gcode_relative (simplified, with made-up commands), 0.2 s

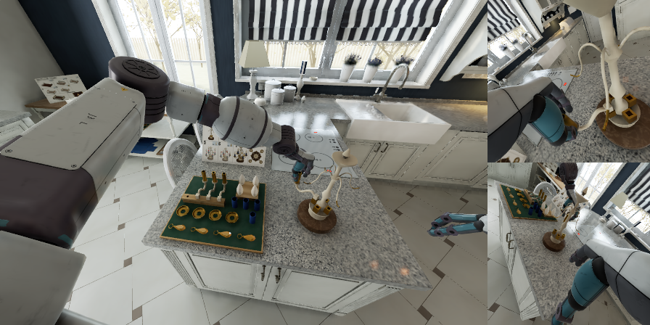R 429 -521 244, 0 -1 -100, 77 64 0, 119, tips 21 -14 152, 30 130 154, 6 130 154. L 715 -119 171, -2 -6 -100, -74 67 -3, 35, tips 21 -30 153, 30 -84 154, 6 -86 154. Base. Head 13 40. Camera 130 18 696, 75 17 -64, 22 -98 0

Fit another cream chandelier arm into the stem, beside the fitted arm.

T2 G91 G1 X0.0 Y0.0 Z0.0 A0.0 B0.0 C0.0 S33.8
T2 M100 (middle) 0.0 1.2 1.0
